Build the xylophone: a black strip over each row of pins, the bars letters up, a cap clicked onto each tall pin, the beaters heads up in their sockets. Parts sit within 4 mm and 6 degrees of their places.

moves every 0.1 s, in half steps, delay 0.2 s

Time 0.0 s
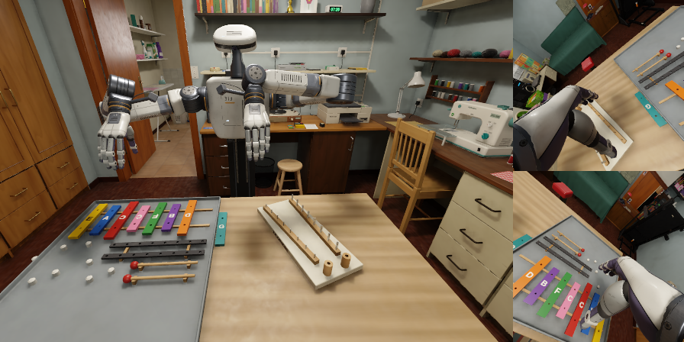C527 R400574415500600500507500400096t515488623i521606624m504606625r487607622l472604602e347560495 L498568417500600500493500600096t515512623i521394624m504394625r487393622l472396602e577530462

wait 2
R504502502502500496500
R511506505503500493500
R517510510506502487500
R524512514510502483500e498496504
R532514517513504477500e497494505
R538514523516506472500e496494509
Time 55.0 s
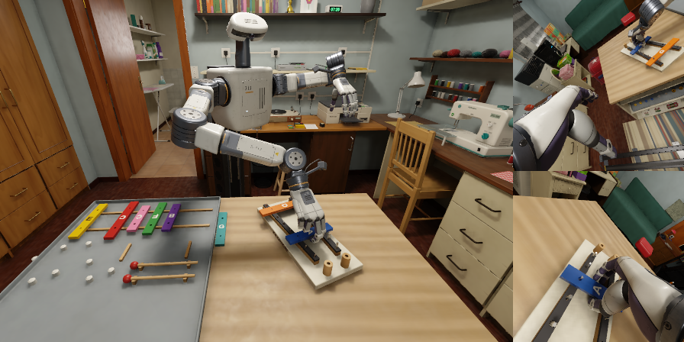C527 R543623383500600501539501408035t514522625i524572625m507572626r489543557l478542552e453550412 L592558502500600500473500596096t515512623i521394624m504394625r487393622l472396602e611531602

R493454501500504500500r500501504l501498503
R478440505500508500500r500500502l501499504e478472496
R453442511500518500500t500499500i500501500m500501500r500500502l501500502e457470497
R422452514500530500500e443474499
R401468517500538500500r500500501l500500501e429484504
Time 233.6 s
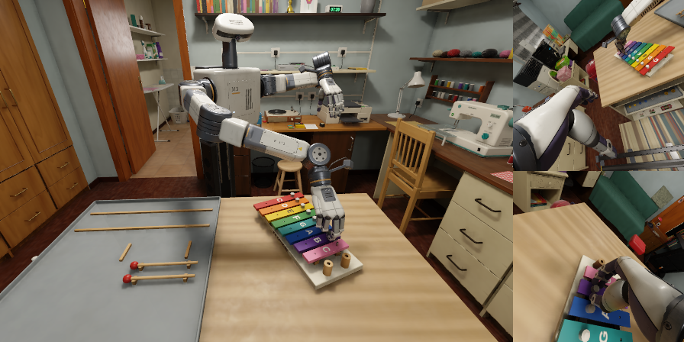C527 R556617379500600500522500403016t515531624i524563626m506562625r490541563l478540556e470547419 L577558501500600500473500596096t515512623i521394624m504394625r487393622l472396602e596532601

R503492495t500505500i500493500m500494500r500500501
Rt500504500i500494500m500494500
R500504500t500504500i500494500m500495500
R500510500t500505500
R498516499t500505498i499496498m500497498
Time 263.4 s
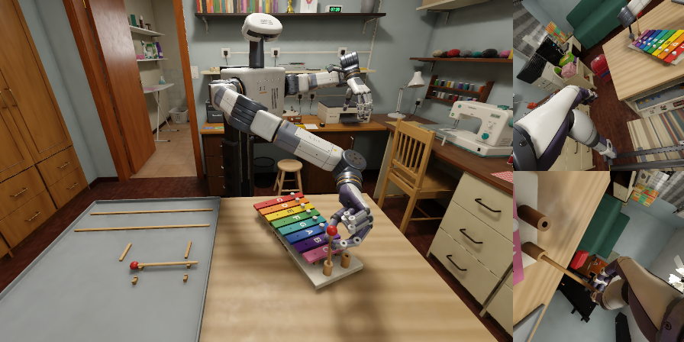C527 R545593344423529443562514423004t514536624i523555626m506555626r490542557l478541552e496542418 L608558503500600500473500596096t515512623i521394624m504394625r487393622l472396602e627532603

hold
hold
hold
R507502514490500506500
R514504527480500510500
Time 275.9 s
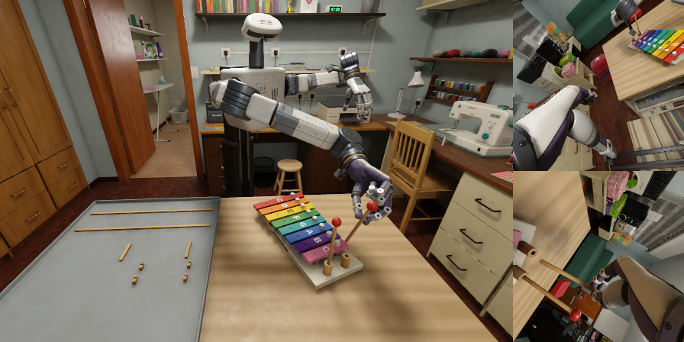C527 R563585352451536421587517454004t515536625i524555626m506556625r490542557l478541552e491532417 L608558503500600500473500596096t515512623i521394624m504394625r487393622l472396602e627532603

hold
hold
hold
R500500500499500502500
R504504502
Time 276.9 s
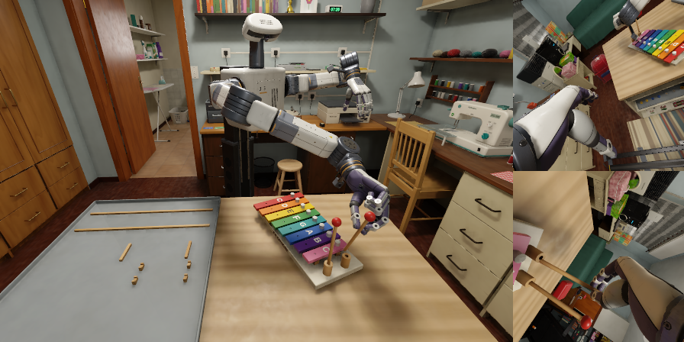C527 R564591352451536420587516454004t515536625i524555626m506556625r490542557l478541552e492536417 L608558503500600500473500596096t515512623i521394624m504394625r487393622l472396602e627532603

R498506490t500509497i499494498m500496498
R498506490
R499506493496500498500
R501504498491500500500
R499504506484500501500e512502503
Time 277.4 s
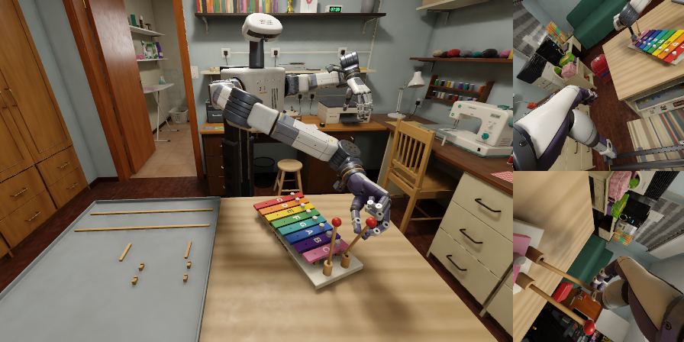C527 R563592350451536420587516454003t515536625i525554626m506556625r490542557l478541552e492537417 L608558503500600500473500596096t515512623i521394624m504394625r487393622l472396602e627532603

R500502513478502500500
R499502515480502499500
R499502511489500499500
R498502504496500500500
R498502499
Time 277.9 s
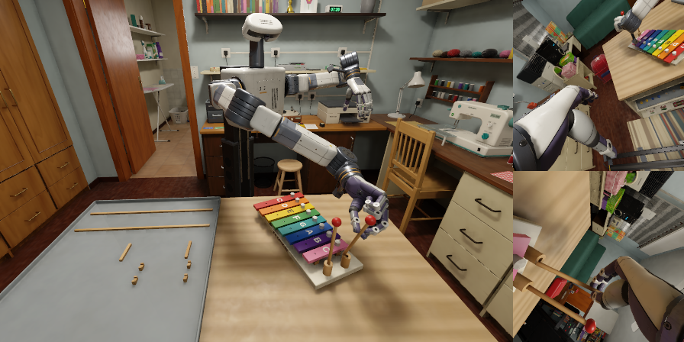C527 R563592351451525417587510451003t514536625i525553626m506556625r490542557l478541552e495538418 L608558503500600500473500596096t515512623i521394624m504394625r487393622l472396602e627532603

Rt503509497
R502500501
R502490501504500500500
R502480501509500500500
R500478500513500500500
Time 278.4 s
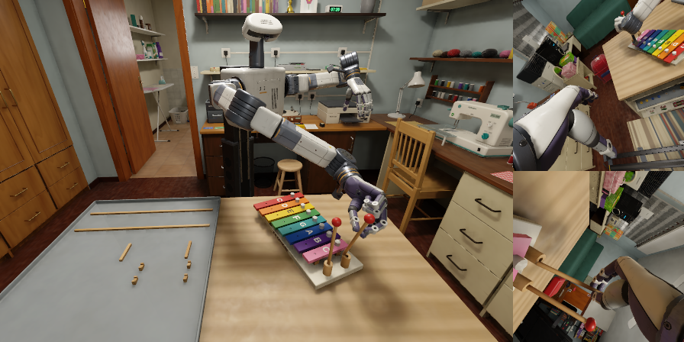C527 R563592352451523416587509451003t514536624i525553626m506556625r490542557l478541552e495538418 L608558503500600500473500596096t515512623i521394624m504394625r487393622l472396602e627532603

R502482501518498500500
R502488501518500500500
R502492501516500499500
R502496501
hold
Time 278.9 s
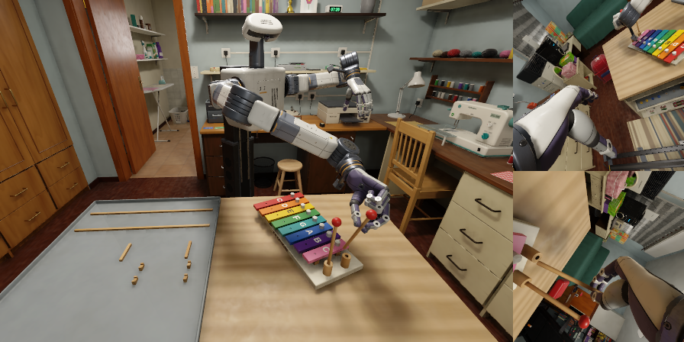C527 R564589352451533419587514453003t514536624i525554626m506556625r490542557l478541552e492535417 L608558503500600500473500596096t515512623i521394624m504394625r487393622l472396602e627532603

hold
hold
R501512494499500497500
R503524488498502495500
R502526486
R501516489
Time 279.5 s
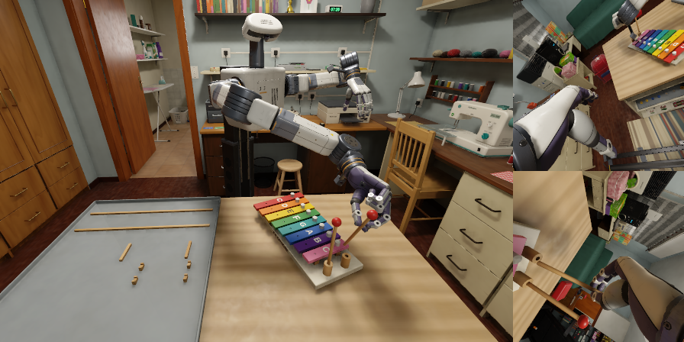C527 R564589352451536421587515453003t514536624i525554626m506556625r490542557l478541552e492534417 L608558503500600500473500596096t515512623i521394624m504394625r487393622l472396602e627532603

R498508490
R497506492
R498506490
R498506490498500499500
R499506493493500501500
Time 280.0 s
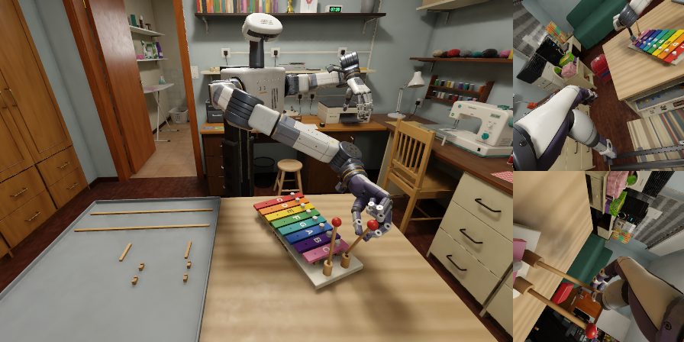C527 R564593349451537421587513453003t514536624i525554626m506556625r490542557l478541552e493538417 L608558503500600500473500596096t515512623i521394624m504394625r487393622l472396602e627532603

R499504502488500501500
R498502513479500501500
R499500520476500500500e512504503
R499502515480500499500
hold
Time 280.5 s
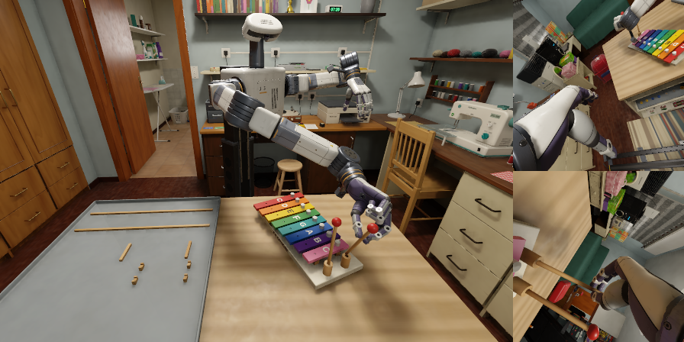C527 R564594349451531418587510452003t514536624i525553626m506556625r490542557l478541552e494539417 L608558503500600500473500596096t515512623i521394624m504394625r487393622l472396602e627532603

Rt504509498
hold
hold
R502492501
R502484501504500500500
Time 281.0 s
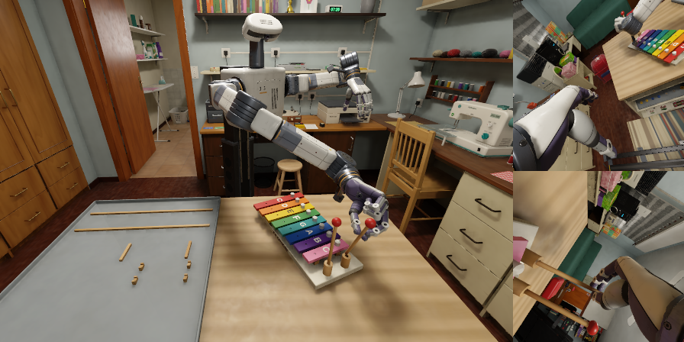C527 R564593350451523416587505451003t514536625i525553626m506556625r490542557l478541552e495539418 L608558503500600500473500596096t515512623i521394624m504394625r487393622l472396602e627532603

R502482501510500498500
R501486503516500499500
R501490503518500500500
R502492501517500501500
R502496501513500500500
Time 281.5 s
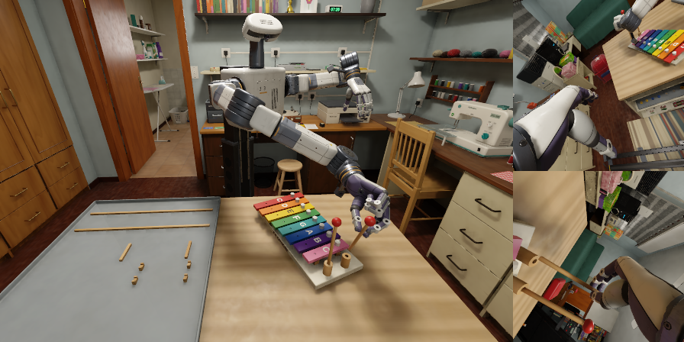C527 R564591351451528417587508451003t515536625i525554626m506555624r490542557l478541552e494537417 L608558503500600500473500596096t515512623i521394624m504394625r487393622l472396602e627532603

R502496501511500501500
hold
hold
hold
R495504493501500503500
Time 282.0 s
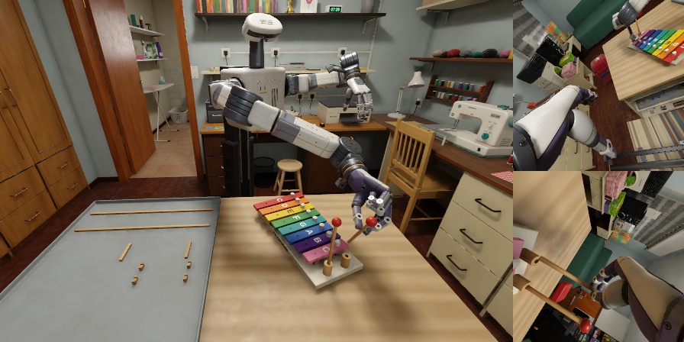C527 R564590351451537421587513453003t515536625i525554626m506555624r490542557l478541552e492535417 L608558503500600500473500596096t515512623i521394624m504394625r487393622l472396602e627532603

R489508486502498505500
R489512486
R495512493
R500510496
R501508494t502509498i498494498m500498499
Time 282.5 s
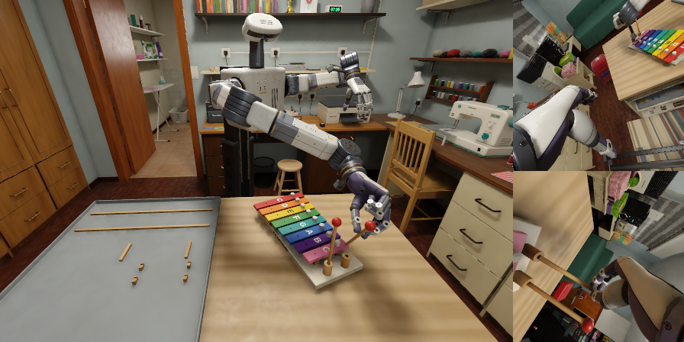C527 R563591349451536421587516454003t515536625i525554626m506555624r490542557l478541552e492536417 L608558503500600500473500596096t515512623i521394624m504394625r487393622l472396602e627532603

R502508492
R500506491
R500506491
R498506490498500499500
R500504496493500501500
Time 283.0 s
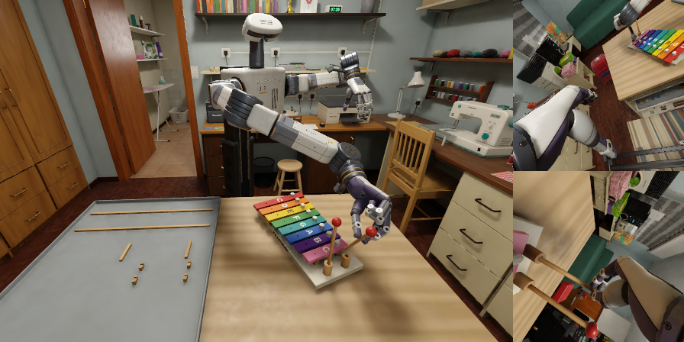C527 R563593347451536421587516454003t515536625i524554626m506555625r490542557l478541552e492537417 L608558503500600500473500596096t515512623i521394624m504394625r487393622l472396602e627532603

R499502502486500502500
R500500513477500502500
R501500521472500502500e515504505
R501498516479500501500e515500505
R501498507e505500503
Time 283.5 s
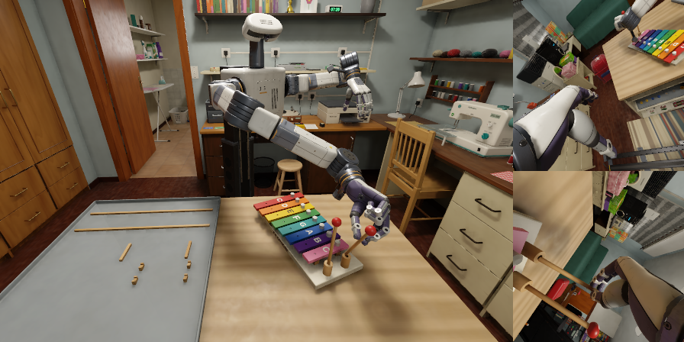C527 R563593348451524417587510452003t515536625i524554626m506555625r490542557l478541552e494539417 L608558503500600500473500596096t515512623i521394624m504394625r487393622l472396602e627532603

hold
hold
hold
hold
R502500519487500500500
R502502537472500502500e511522505
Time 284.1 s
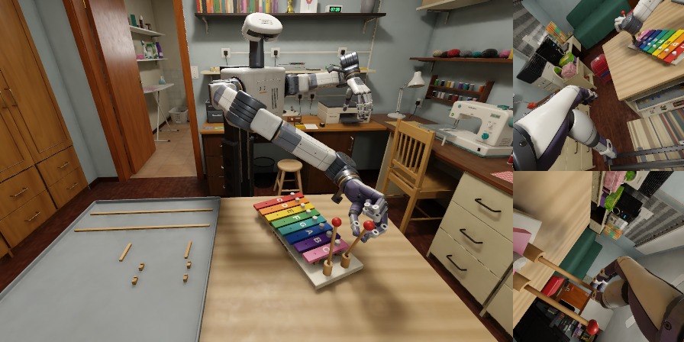C527 R563593349451521416587509451003t515536625i524554626m506555625r490542557l478541552e495539418 L608558503500600500473500596096t515512623i521394624m504394625r487393622l472396602e627532603

R504504546466500501500e513538506
R503506541469500501500
R504508533475500501500
R503506526481500502500t500505498m500498500
R501504516488502501500t500505498
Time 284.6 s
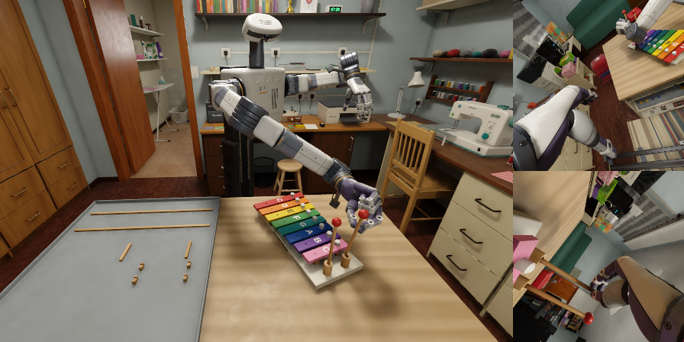C527 R563593357451502413587499451000t516541624i524551625m506553624r490542557l478541552e498546419 L608558503500600500473500596096t515512623i521394624m504394625r487393622l472396602e627533603

R499502506
hold
hold
hold
Rt500501500i500498500m500501501r500500501l501500501
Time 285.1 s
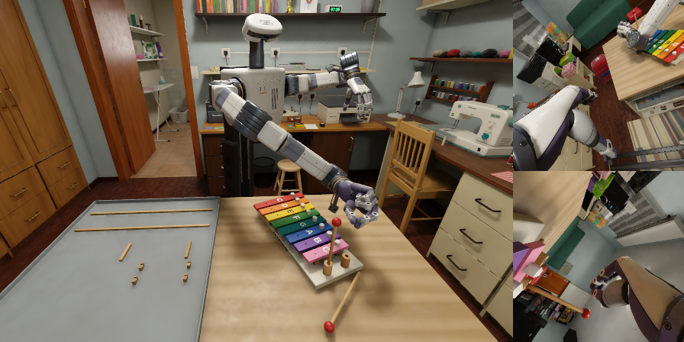C527 R563593360450496414586496450000t515542623i524551625m506552624r490542557l478541552e499547420 L608558503500600500473500596096t515512623i521394624m504394625r487393622l472396602e627533603

Rr500499502l501500502
Ri499497499
Rt500503499m500499500r500499502l500499502
Rt501506498i499497498m500498499r500500501l500499500
R500498500t501503499i500499499m500499499
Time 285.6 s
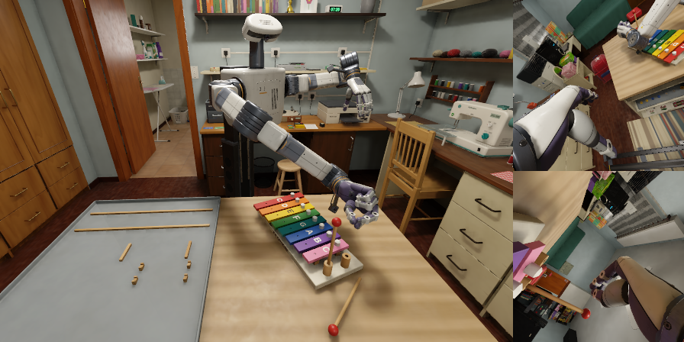C527 R563593360450496414586496450000t515541624i524550626m506553625r490542559l479541554e499547420 L608558503500600500473500596096t515512623i521394624m504394625r487393622l472396602e627533603

R503490499504500497500t501499500i500503500m500503500r500500501l501500501
R508480497510500494500t500492501i501509501m500509501r500499504
R513470495517502493500t500488501i500512501m500511501r500499505l501499506
R516462494522502491500i500511500r500499505l500499505
R518450491526502488500t500494500r500500502
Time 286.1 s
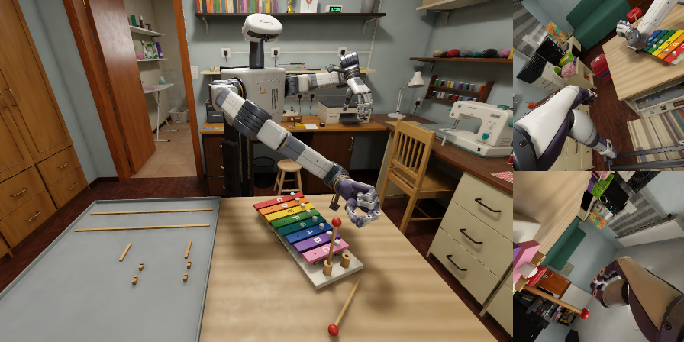C527 R564591359450501414586496450004t515538624i524556626m506558625r490541562l479540555e498545419 L608558503500600500473500596096t515512623i521394624m504394625r487393622l472396602e627533603

R520444490529502485500r500500501
R523440489529504485500
R522446491529502485500e498462499
R520452492526502488500
R515458492520502490500
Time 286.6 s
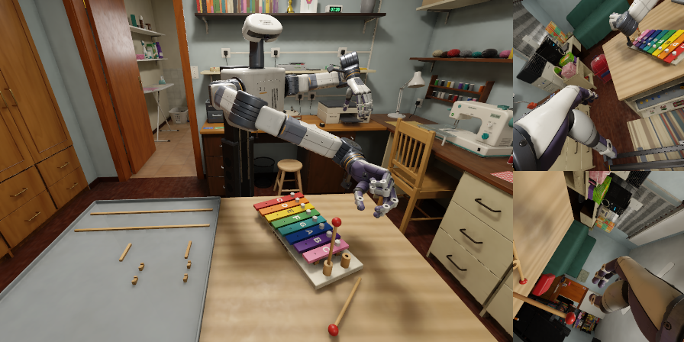C527 R569579357449525418585498447019t515530624i524564625m506564625r490540566l478539560e496536418 L608558503500600500473500596096t515512623i521394624m504394625r487393622l472396602e627532603

R512472494515502492500
R509480495510500494500
R504490497506500496500
hold
hold
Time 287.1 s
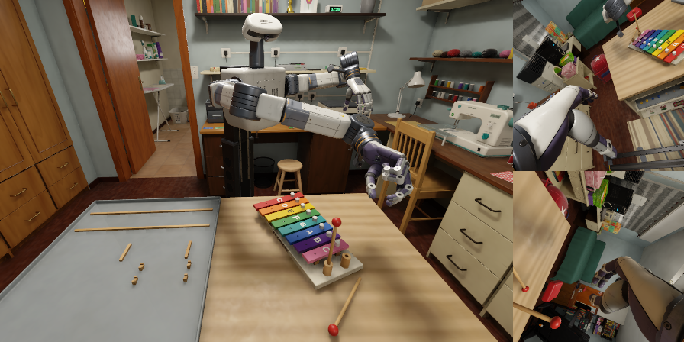C527 R573572356451541423584500446019t515530624i524564625m506564625r490540566l478539560e496532419 L608558503500600500473500596096t515512623i521394624m504394625r487393622l472396602e627532603

hold
B501501502
B506506513
B513515530
R507502503 B520523546
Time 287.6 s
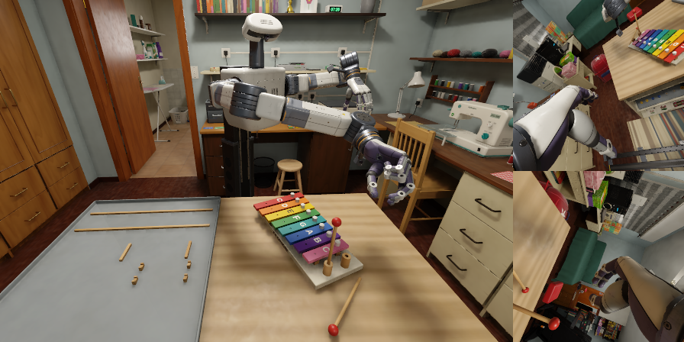C527 R575572357452541423585499447019t515530624i524564625m506564625r490540566l478539560e499532418 L609558504501600500472500596096t515512623i521394624m504394625r487393622l472396602e627532604

B524525552
B522522547
B516515532
B507505513
hold
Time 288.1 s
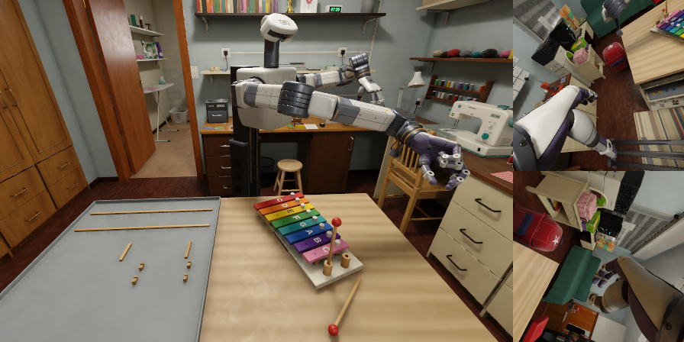C527 R620572373464541416592500460019t515530624i524564625m506564625r490540566l478539560e530532421 L631559524500600500458500591096t515512623i521394624m504394625r487393622l472396602e631532623

hold
hold
hold
hold
hold
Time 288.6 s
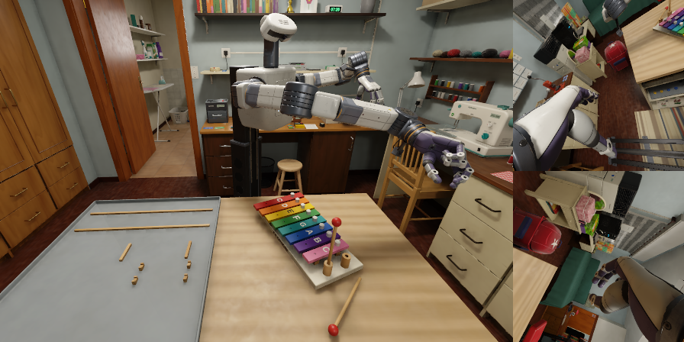C527 R620572373465541416592500461019t515530624i524564625m506564625r490540566l478539560e534532421 L630558524500600500457500590096t515512623i521394624m504394625r487393622l472396602e632532625

hold
hold
hold
hold
R489502490505502498500t500501500i500499500m500499500
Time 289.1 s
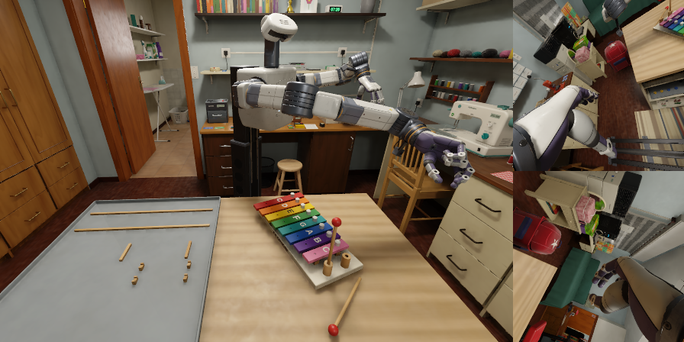C527 R620572373465541416592500461019t515530624i524564625m506564625r490540566l478539560e535532422 L630558524500600500457500590096t515512623i521394624m504394625r487393622l472396602e632532626

R474504481510502494500
R457508469516504490500
R449510462520504485500
R435514451527506482500
R427514445530506479500e416498467
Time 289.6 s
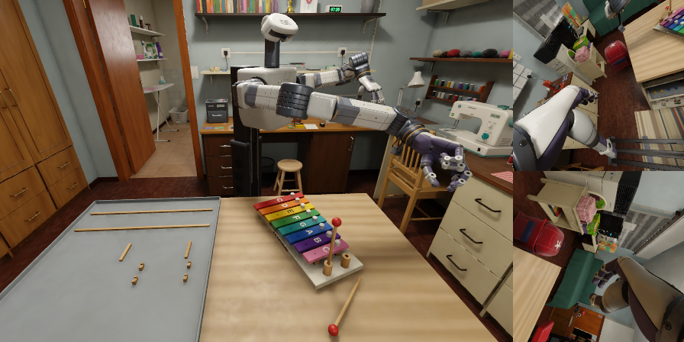C527 R614574368466551421591498459018t515531624i524564625m506563625r490540566l478539560e527533417 L630558524500600500457500590096t515512623i521394624m504394625r487393622l472396602e632532626

R418516439533506478500
R417516438533506478500
R415518437532508475500
R417518438532508475500
R417518436530506474500
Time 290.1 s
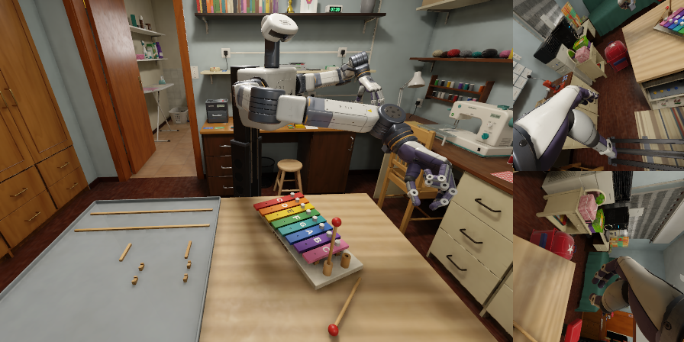C527 R597578356473573437588493454018t515531624i524563625m506563625r490540566l478539560e509533411 L630558524500600500457500590096t515512623i521394624m504394625r487393622l472396602e632532626

R417518436530506474500
R415518437529508472500e428508499
R415518437529508472500
R413520436529506472500
R413524436527506471500
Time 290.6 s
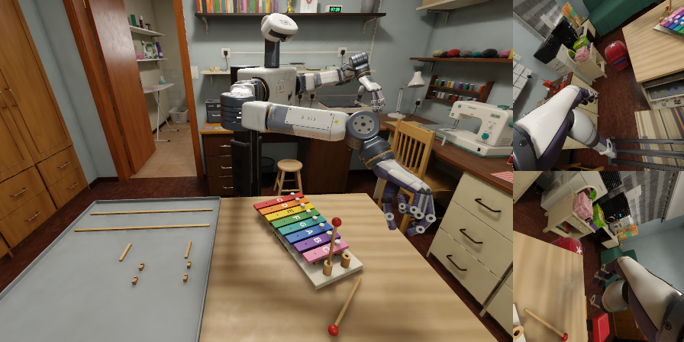C527 R575584340490592462582486445018t515531624i524563625m506563625r490540566l478539560e486537409 L630558524500600500457500590096t515512623i521394624m504394625r487393622l472396602e632532626

R417538442525506472500
R422560449523506475500
R439586466518504482500
R455604483511504485500
R474612499
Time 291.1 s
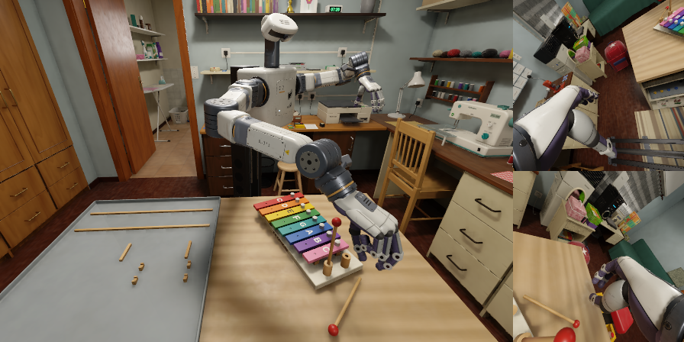C527 R557593329508598480576481438018t515531624i524563625m506563625r490540566l478539560e478542410 L630558524500600500457500590096t515512623i521394624m504394625r487393622l472396602e632532626

R482608505e506536501
R489592508e507530503
R492578507e510528503
R495558506
R497542505
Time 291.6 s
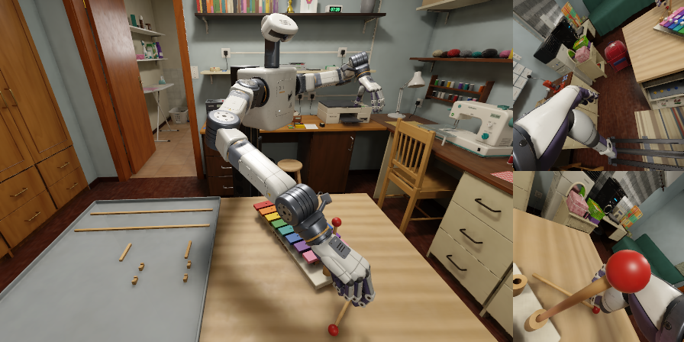C527 R552618328512598484575480437018t515531624i524563625m506563625r490540566l478539560e477551411 L630558524500600500457500590096t515512623i521394624m504394625r487393622l472396602e632532626

R497522501
hold
R500500500
hold
hold
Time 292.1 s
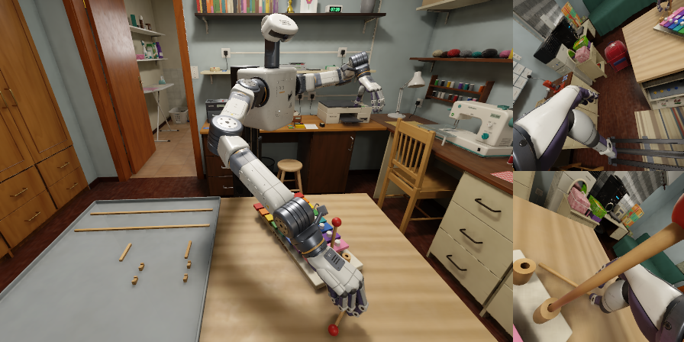C527 R551625329512598484575480437018t515531624i524563625m506563625r490540566l478539560e479555412 L630558524500600500457500590096t515512623i521394624m504394625r487393622l472396602e632532626

R500508500
R501518498503498499500
R503524499
R503524499500500500500
R500518500
R499514502
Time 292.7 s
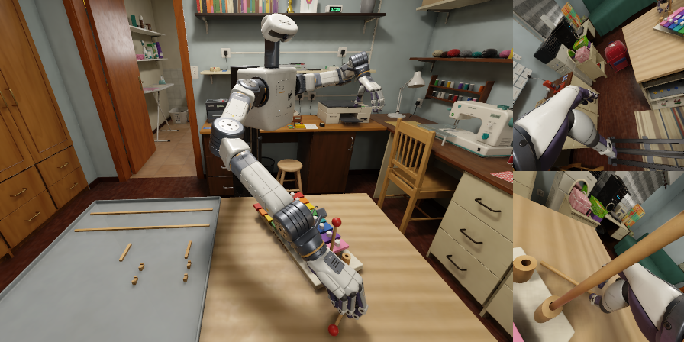C527 R551628329513598485575480437018t515531624i524563625m506563625r490540566l478539560e480558412 L630558524500600500457500590096t515512623i521394624m504394625r487393622l472396602e632532626

hold
R500504500t500505500i500495500m500495500
hold
R501506498i500495500m500495500
Rt500504500i500495500m500495500
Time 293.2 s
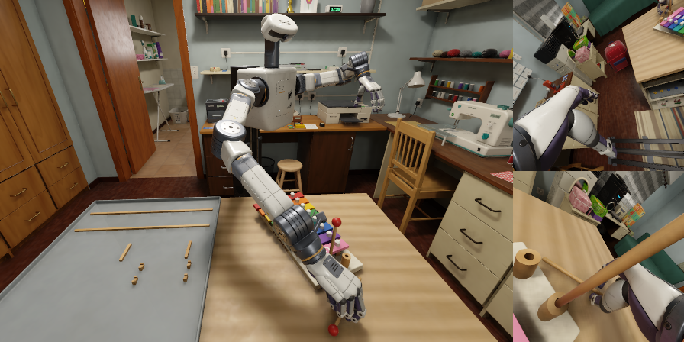C527 R551631329513598484575480437016t515532624i524563625m506562625r490540566l478539560e481559412 L630558524500600500457500590096t515512623i521394624m504394625r487393622l472396602e632532626

Rt500504500i500495500m500495500
Rt500504500i500494500m500494500
Rt500501499i500499499m500498499
Rt501506498i499498499m500497498r500500499l501500499
Rt501509497i499498498r500500497l501500497
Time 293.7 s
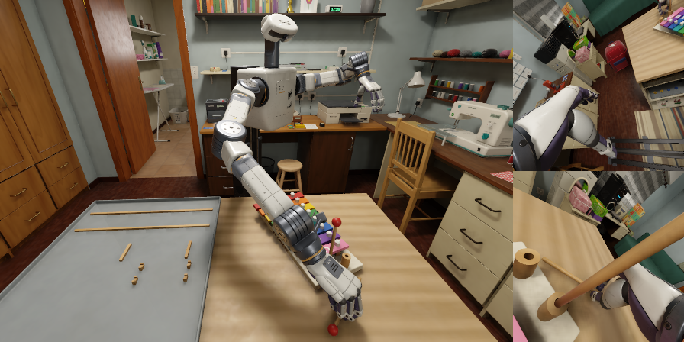C527 R551631329513598484575480437004t515536625i524555626m506555626r490540566l478539560e481559412 L630558524500600500457500590096t515512623i521394624m504394625r487393622l472396602e632532626

Ri499497499
R500494500t501508498m499497498r500500497l501500497
R500478500m499496498r500500497l501500497
R501452498501496503500
R498428499503492508500i499496499r500500497l500500498
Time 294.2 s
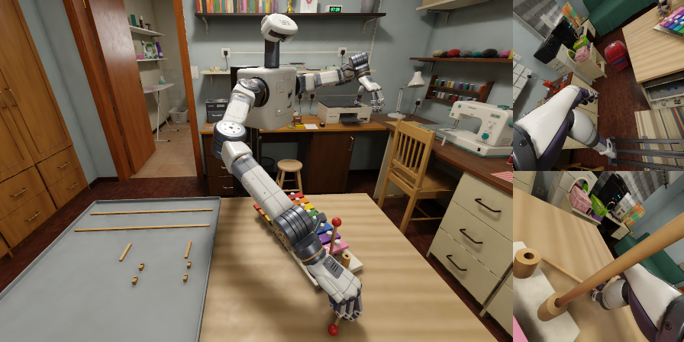C527 R551631329512598484575480437003t515537624i524555625m506555626r490540563l479539557e481559412 L630558524500600500457500590096t515512623i521394624m504394625r487393622l472396602e632532626

R498410499504486515500
R498402499505482518500e507450490
R500402500503482521500r500501499l500501499
R501402503499482526500
R506414510493484528500
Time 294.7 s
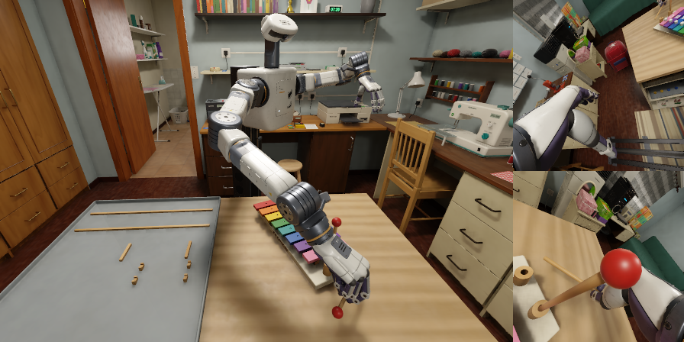C527 R551614329506599487581488443003t515537624i524555626m506555625r490540559l479539554e480551411 L630558524500600500457500590096t515512623i521394624m504394625r487393622l472396602e632532626

R512426512489486528500t500507498m500497499r500501499l500501499
R516442517484488528500
R519454520480492528500
R521462521476494526500
R522470524475494524500
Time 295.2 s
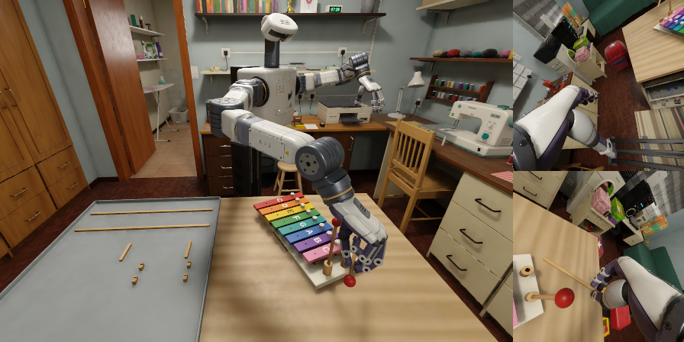C527 R552594331485597480589504454003t515537624i524555626m506555626r490541558l478541552e482541410 L630558524500600500457500590096t515512623i521394624m504394625r487393622l472396602e632532626

R522474524475494524500
R524480525475496524500
R522482524474498523500e514484498
R524484525474498523500e516484499
R521486526474498523500e515486501
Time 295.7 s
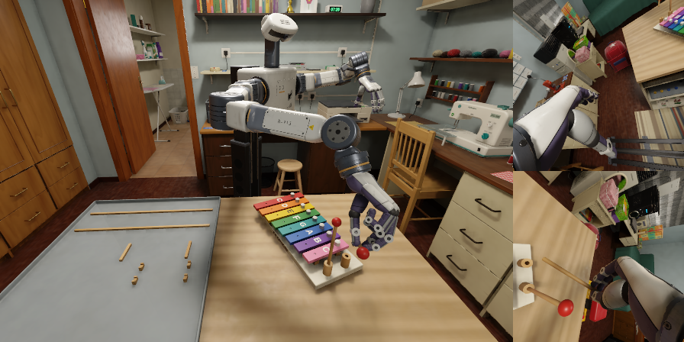C527 R556586336467586460589514456003t515537624i524555626m506555626r490541558l478541552e482536410 L630558524500600500457500590096t515512623i521394624m504394625r487393622l472396602e632532626

R518490527473498520500
R517494528473498520500
R517498530471498519500
R511510532471502519500
R508522535470504517500
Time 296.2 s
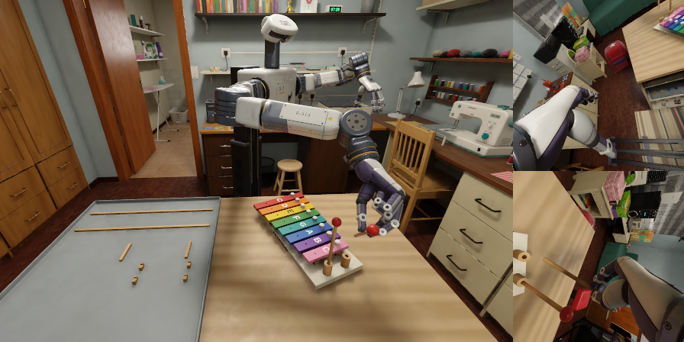C527 R561582341454567442587519454003t515537624i524555626m506555626r490541558l478541552e486534409 L630558524500600500457500590096t515512623i521394624m504394625r487393622l472396602e632533625

R504530537469504514500
R503530535472504511500
R501526529478504509500
R500520522483504507500
R499514515488502506500
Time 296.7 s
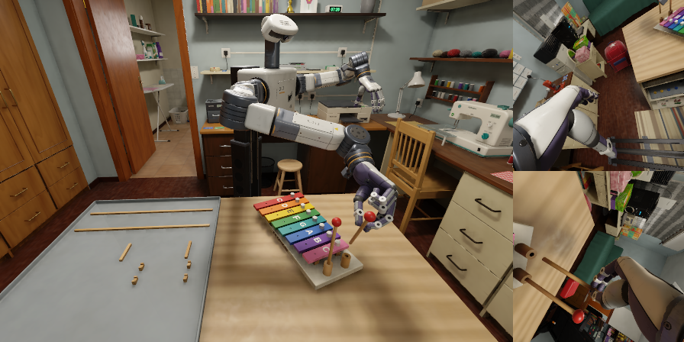C527 R562586349445544429583518447003t515537624i524555626m506555626r490541558l478541552e490537409 L630558524500600500457500590096t515512623i521394624m504394625r487393622l472396602e632533625

hold
hold
hold
R498508495
R498514490
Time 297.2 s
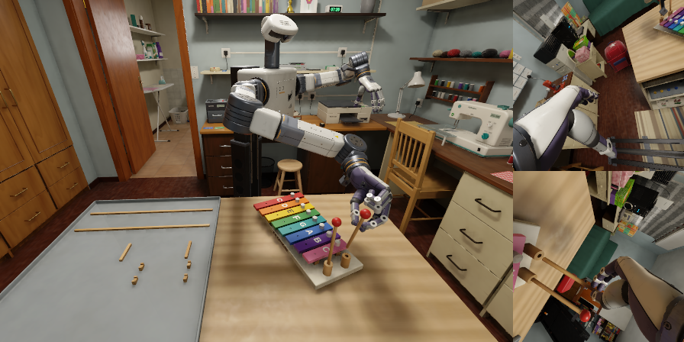C527 R562588352442535426581517444003t515537624i524555626m506555626r490541558l478541552e493539409 L630558524500600500457500590096t515512623i521394624m504394625r487393622l472396602e632533625

R498516490
R499514493
R500510496
R501506498
R500502500
